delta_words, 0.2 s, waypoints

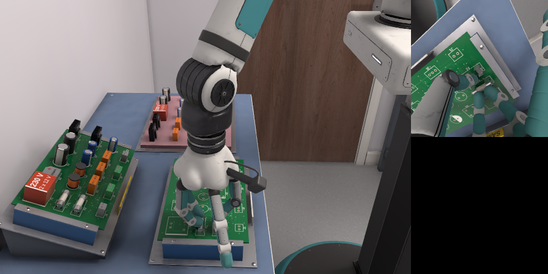R -4 463 507, -2 100 0, -100 -2 5, 15, tips 0 -18 147, 112 -37 129, 9 12 145, -9 11 145, -113 -36 129. Base. Camera 516, -1 51 86, 100 1 0

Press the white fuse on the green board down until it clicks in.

R right 3 up 1 away 2 tipright 1 open 7t500500500i500500500m502505503r499505503l500500500 B500500500
